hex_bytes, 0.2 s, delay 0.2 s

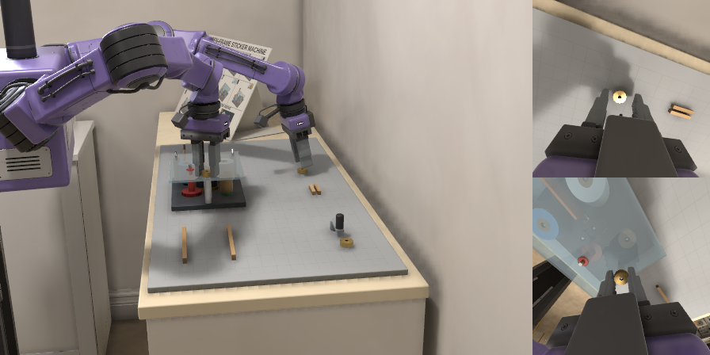R -138 475 1467, 0 100 0, 95 0 -33, 25. L 82 525 1697, 20 98 5, 26 -1 -97, 44. Base. Camera 574, -1 32 95, 100 2 0

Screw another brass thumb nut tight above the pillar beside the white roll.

8008008007FE7FFD5FDAF80080080080080080088A800800800
